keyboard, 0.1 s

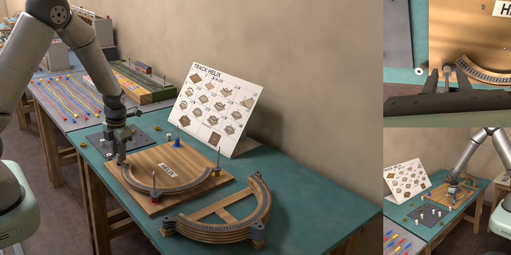R -243 636 1039, 0 100 0, 72 0 -69, 36. Base. Camera 691, 1 45 89, 100 -3 0

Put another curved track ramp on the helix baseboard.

> r11
